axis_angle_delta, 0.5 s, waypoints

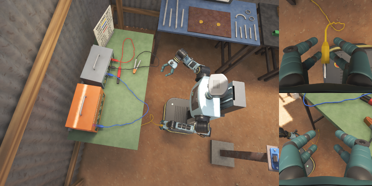R 386 -206 931, 51 61 -60, 77 -64 0, 40, tips 19 -28 131, 19 28 131, -19 28 131, -19 -28 131. L 279 189 424, 32 -3 -95, -8 -100 1, 32, tips 19 24 131, 19 -24 131, -19 -15 130, -19 15 130. Base. Camera 588 432 2204, 0 -31 -95, -99 -14 5

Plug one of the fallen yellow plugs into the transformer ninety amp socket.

right position: 0.0 0.0 0.0; rotation: -0.95 0.21 -0.23 0.1; gripper: 4.0; thumb: 0.0 0.0 0.0; index: 0.0 0.0 0.0; middle: 0.0 0.0 0.0; ring: 0.0 0.0 0.0
left position: 7.8 4.1 9.3; rotation: -0.05 -1.00 -0.05 12.8; gripper: 3.2; thumb: 0.0 0.0 0.0; index: 0.0 0.0 0.0; middle: 0.0 2.3 -1.2; ring: 0.0 -2.3 -1.2
base: 0.0 0.0 0.0
